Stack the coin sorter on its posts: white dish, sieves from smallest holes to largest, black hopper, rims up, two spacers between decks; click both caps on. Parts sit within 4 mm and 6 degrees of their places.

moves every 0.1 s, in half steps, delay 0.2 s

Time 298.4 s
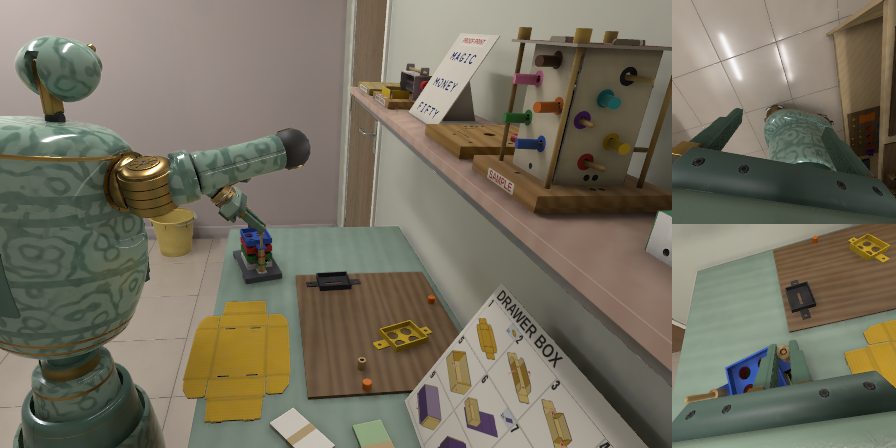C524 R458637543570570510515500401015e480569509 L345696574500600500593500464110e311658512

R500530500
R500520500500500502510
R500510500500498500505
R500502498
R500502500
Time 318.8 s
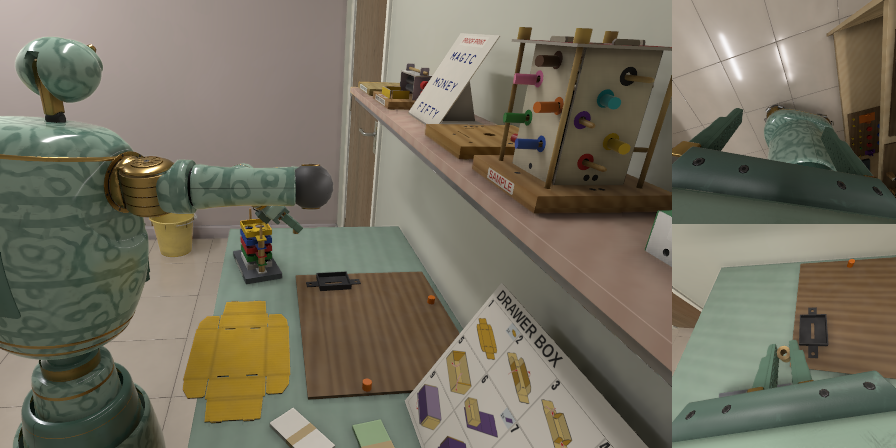C524 R482634543565570530542500409016e493579476 L345696574500600500593500464110e311658512

R409478553502470500500e479482570
R407478550500470500500e472480573
R409480549500470500500e469484568
R421488542500474502500
R436496534500480502500
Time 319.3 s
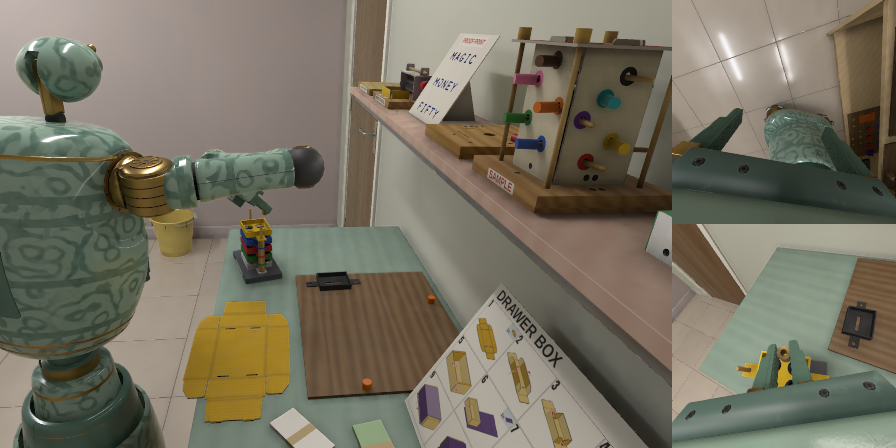C524 R455627561551570549569500428016e488575496 L345696574500600500593500464110e311658512

R460506522502486500500
R478514511502492500500
R491512503
hold
hold
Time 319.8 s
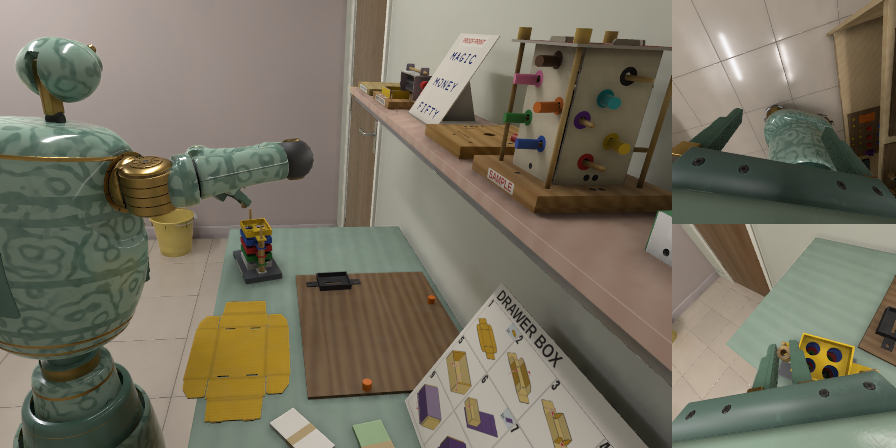C524 R440627569542570557580500440016e482575507 L345696574500600500593500464110e311658512

hold
R507500509
R513502518
R515502521500498500500
R515502519
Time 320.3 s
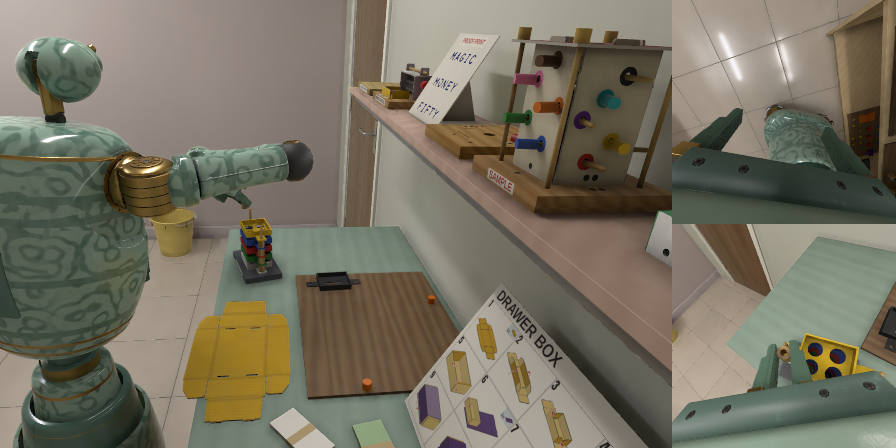C524 R441628571542570557580500441016e482576507 L345696574500600500593500464110e311658512

R510504512500500500500
R503508505
R500512502
R498512500
R498508498
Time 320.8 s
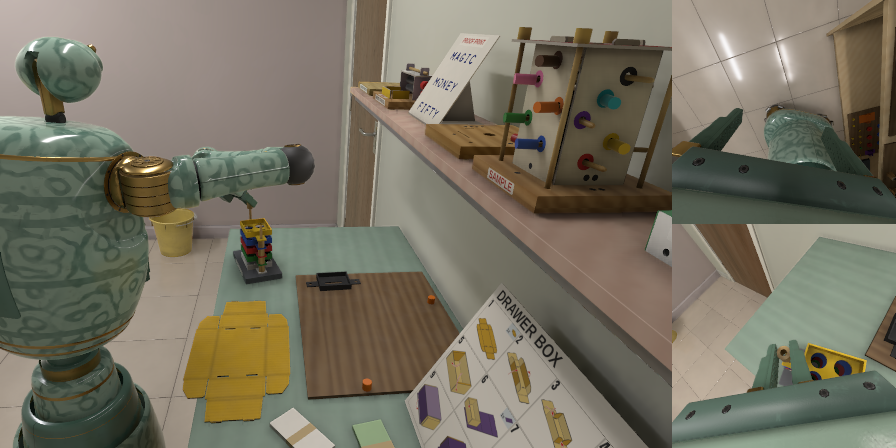C524 R444630575542571557581500441016e482577506 L345696574500600500593500464110e311658512

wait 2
R500498500
hold
R500500500
R500510500
R498520498
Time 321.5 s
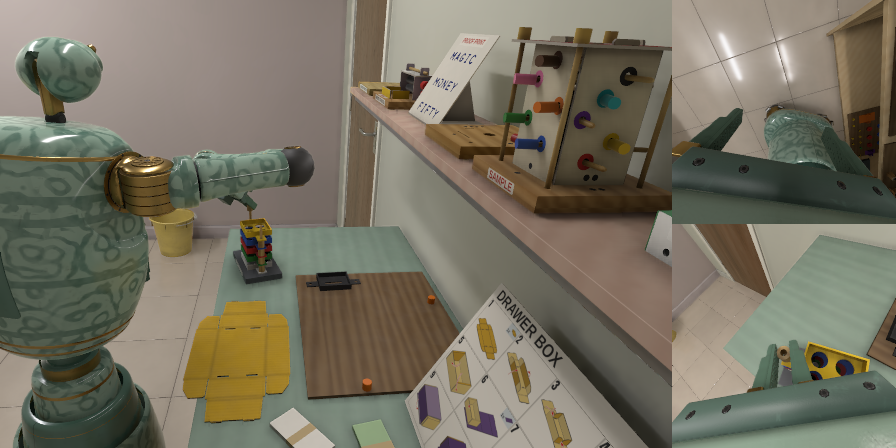C524 R444631575542571557581500441016e482579507 L345696574500600500593500464110e311658512

R498530498
R500534500
R500528500
R500518500500500500510
R498508500500500500505
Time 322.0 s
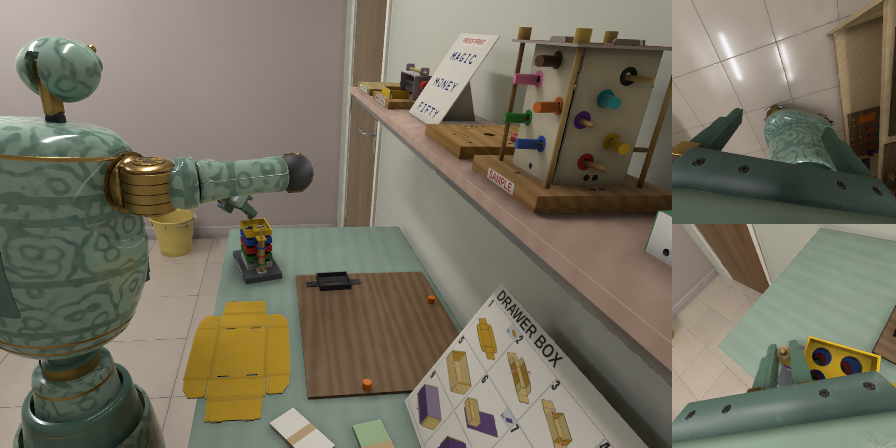C524 R444638575542571557581500441016e482583507 L345696574500600500593500464110e311658512

hold
hold
hold
hold
R495486491
R489472482
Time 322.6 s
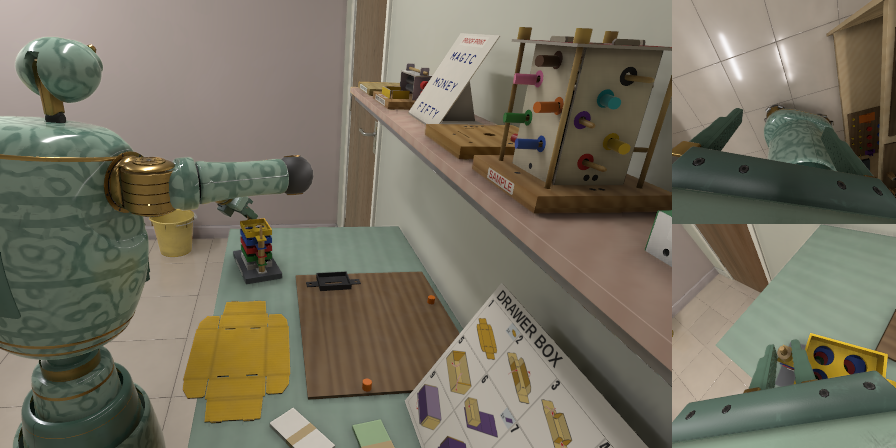C524 R443640575542571557581500441021e482584508 L345696574500600500593500464110e311658512

R484460473
R485456467500502500503
R503466468500506500500
R525478470498508500500
R554490468498512500500
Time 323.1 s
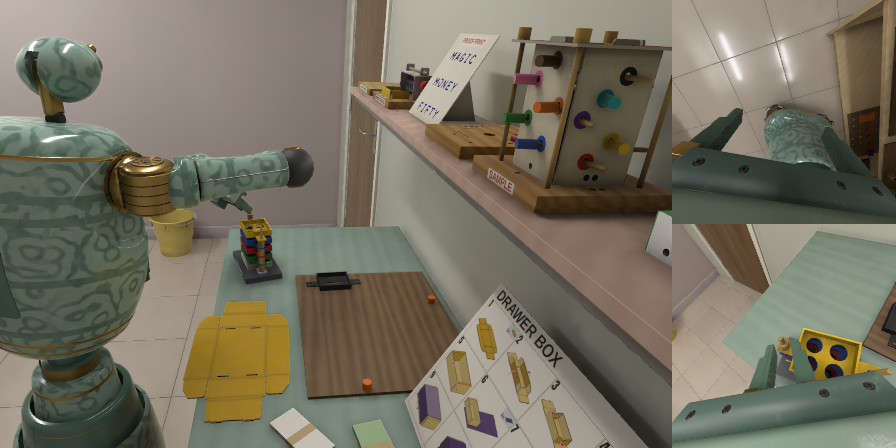C524 R441631568542570557580501440024e482579507 L345696574500600500593500464110e311658512

R576498465500518500500
R591500464500522500500
R598500459500522500500
R598500455500522498500
R597502450500522498500
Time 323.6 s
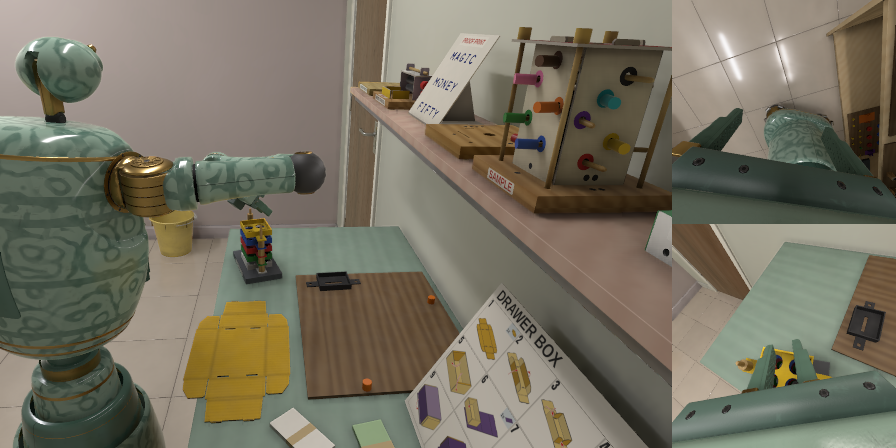C524 R459629559550571550570501429024e489578493 L345696574500600500593500464110e311658512

R595506446500524500500
R594508444500524500503
R590510439500524500500
R587512435500524498500
R584512432498522498500
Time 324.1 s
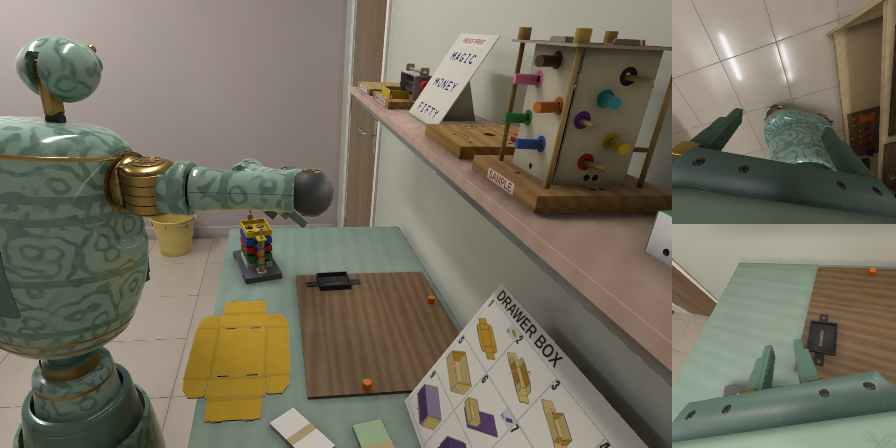C524 R486631545560571538553501415027e494580467 L345696574500600500593500464110e311658512

R580514430498522500500
R578516427500522500500
R577518425500524500503
R575518423500524500500
R575518425500522498500
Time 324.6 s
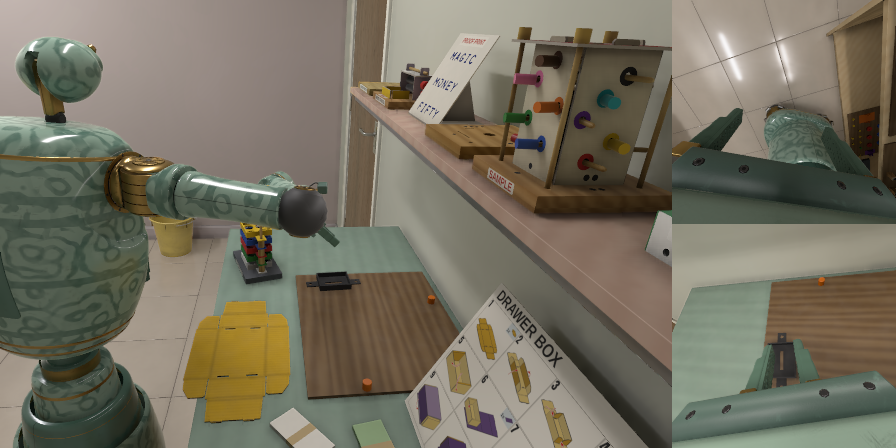C524 R509635526566571524533500406028e492582445 L345696574500600500593500464110e311658512

R575518425500522498500e479504450 Le498500500
R573518422500522500500e481506456
R573518422500522500500e484504463
R575518425500522500504e486502472
R575518425500522500500
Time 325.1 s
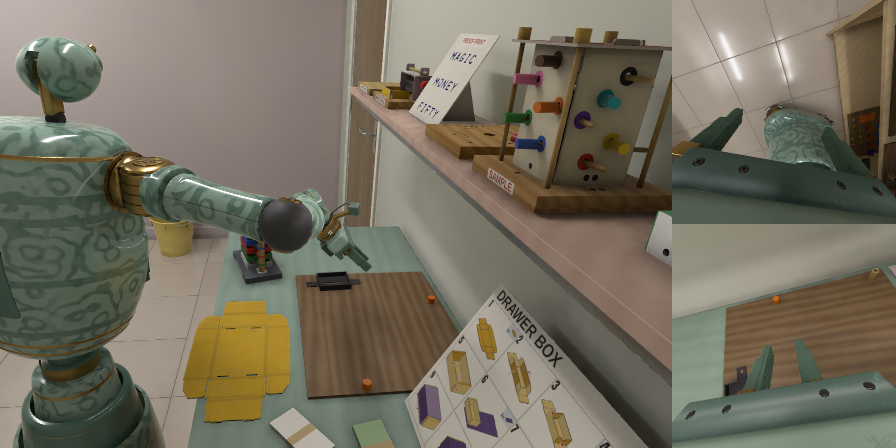C524 R530641504570571509513500401030e486582431 L345696574500600500593500464110e311658512

R575518423500522500500
R573518424500522500500
R573518424500524498500
R575518425498524498500e504504503
R575516425498522500503e505506509
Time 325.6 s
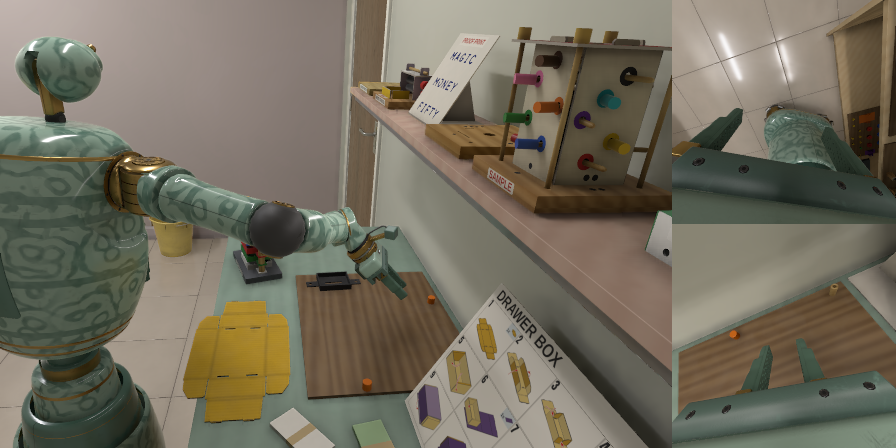C524 R551647483570571494491501400034e483582425 L345696574500600500593500464110e311658512

R573516424500522500500e510502514
R573518424500522500500e512500526
R572518428500522500500e518502537
R572520430500522500500e521504546
R563524437500518500500
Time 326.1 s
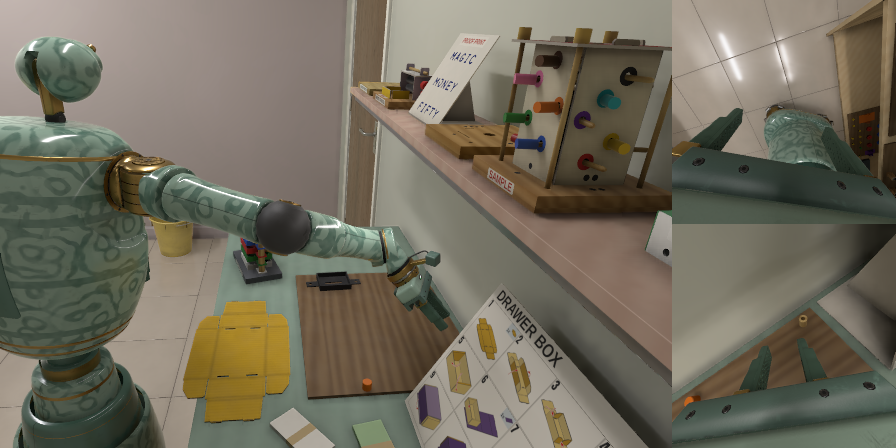C524 R572652462567571478470500405037e485583429 L345696574500600500593500464110e311658512

R550526449500516498503
R533524469500510498500
R516522488
R504514499500502500500
R500506500
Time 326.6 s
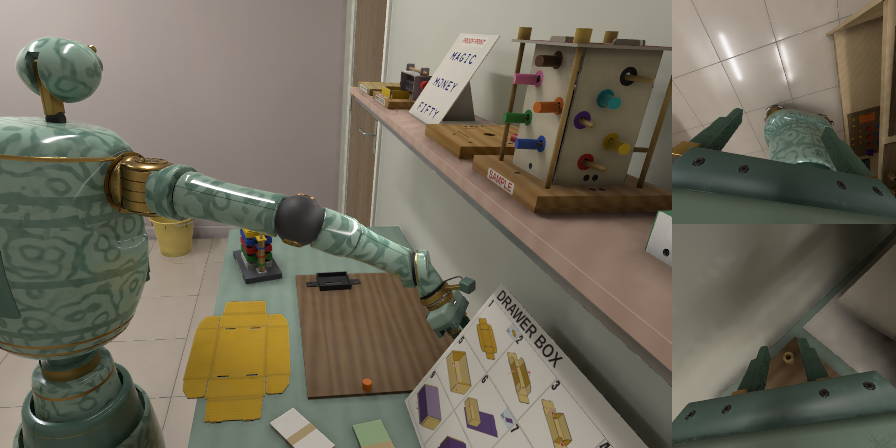C524 R586659448564571469457500410040e490585442 L345696574500600500593500464110e311658512

R498504502
hold
hold
hold
R498508500500500500491
R498520500500500500487
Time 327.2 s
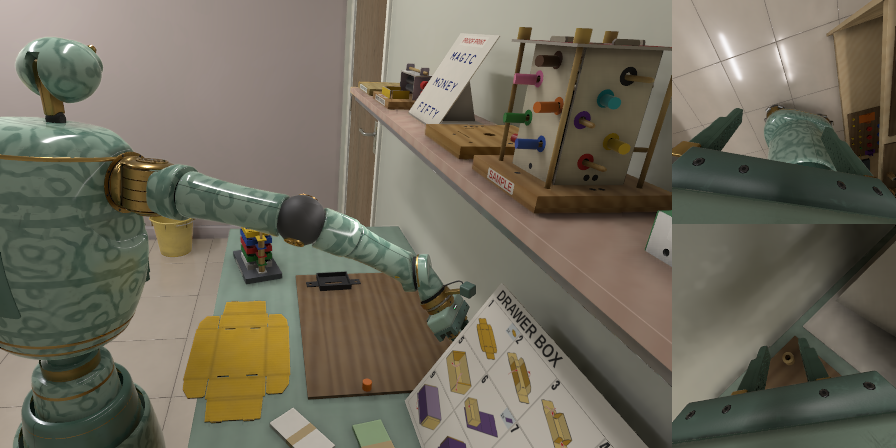C524 R586661448564571469456500410040e491586445 L345696574500600500593500464110e311658512

R500528500
R500532500
R498526500
R498518500
hold
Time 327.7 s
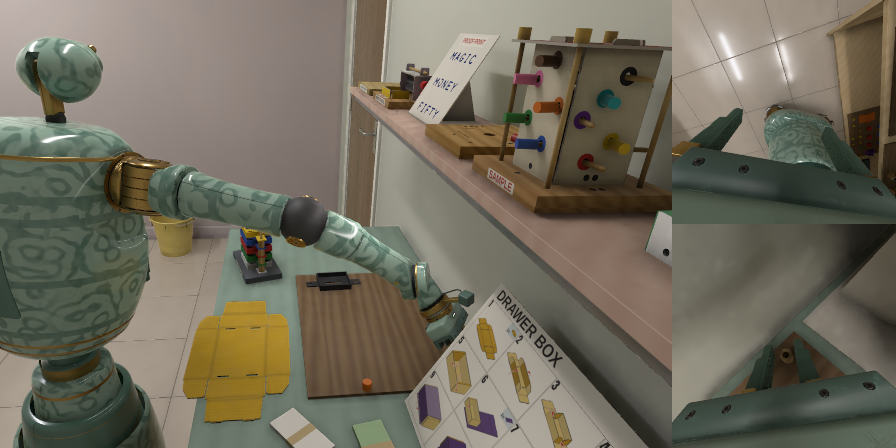C524 R586667448564571469456500410027e492588449 L345696574500600500593500464110e311658512

R500502500
hold
R500498500500498500473
hold
R498498500500500500500
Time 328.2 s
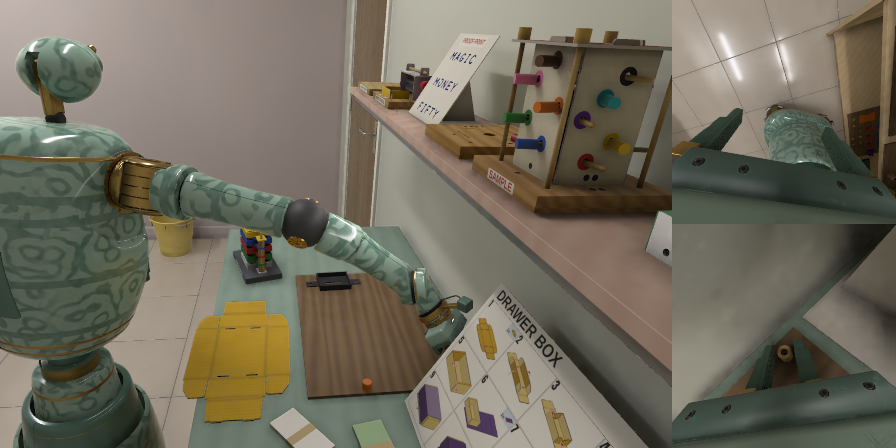C524 R586669448564571469456500410027e492590451 L345696574500600500593500464110e311658512

hold
hold
hold
hold
hold
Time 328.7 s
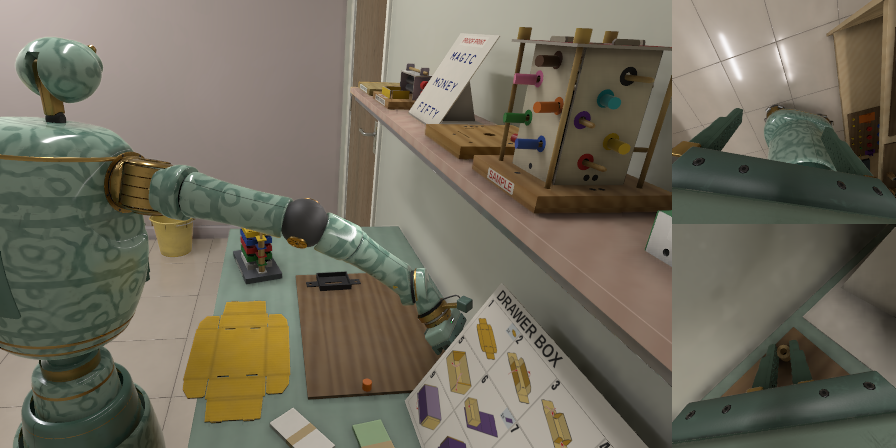C524 R586669448564571469456500410016e492590450 L345696574500600500593500464110e311658512

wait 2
R500492498
R500482500
R498466502
R493454507
R485452518500498500500
R477458531500496500500
